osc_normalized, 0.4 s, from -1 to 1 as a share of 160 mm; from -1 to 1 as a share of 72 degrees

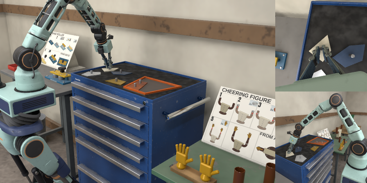R 626 124 33, 40 17 -90, 39 -92 0, 12. Base. Camera -582 -1319 501, 68 66 -33, 70 -71 0

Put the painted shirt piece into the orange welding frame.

[-0.003, 0.000, 0.056, 0.000, 0.000, 0.000, 1.00, 0.000, 0.000, 0.000]
